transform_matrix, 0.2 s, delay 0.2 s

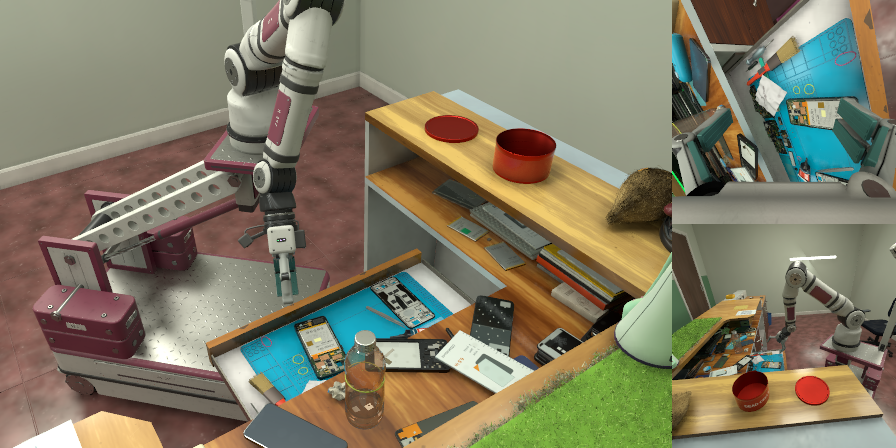R 487 -467 146, 21 -55 -81, -27 76 -59, 120. Camera 786 -1296 980, -19 78 -60, 98 22 -2
matrix: -0.939 -0.269 0.214 0.487 -0.343 0.761 -0.551 -0.467 -0.015 -0.591 -0.807 0.146; gripper: 0.120

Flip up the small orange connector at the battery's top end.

matrix: -0.840 -0.434 0.325 0.527 -0.542 0.668 -0.510 -0.443 0.004 -0.605 -0.796 0.133
